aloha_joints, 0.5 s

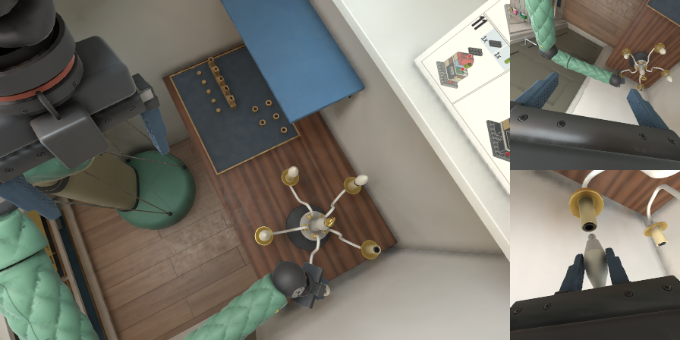R joints 32 64 -39 105 33 -72 64, 809 -572 297, 56 -30 -77, 48 88 1, 34. L joints 124 2 -71 91 126 -89 43, 464 -317 932, -6 -28 -96, 83 51 -20, 110. Torso joints 916. Base. Camera 601 -400 1215, 5 24 -97, 99 -11 2
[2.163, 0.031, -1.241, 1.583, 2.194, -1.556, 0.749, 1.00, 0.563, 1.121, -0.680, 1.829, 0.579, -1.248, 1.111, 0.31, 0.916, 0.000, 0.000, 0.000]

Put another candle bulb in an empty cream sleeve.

[2.163, 0.030, -1.241, 1.583, 2.194, -1.556, 0.749, 1.00, 0.546, 1.110, -0.686, 1.813, 0.567, -1.233, 1.113, 0.26, 0.916, 0.000, 0.000, 0.000]
